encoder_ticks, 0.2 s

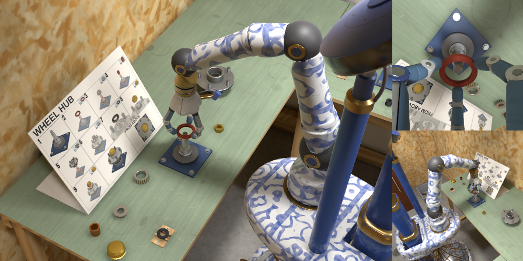R joints -8 11 12 112 -2 57 -93, 430 124 979, 0 1 -100, -41 91 1, 53, tips 0 -33 147, 30 18 146, -30 17 147. Torso joints 494. Base. Camera -353 988 2203, 45 -52 -73, -76 -65 0
1962,2174,2184,3327,2022,2691,984,53,0,-33,147,30,18,146,-30,17,147,494,0,0,2048

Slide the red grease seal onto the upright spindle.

1960,2204,2182,3352,2012,2638,992,38,0,-30,147,28,16,145,-26,15,146,494,0,0,2048
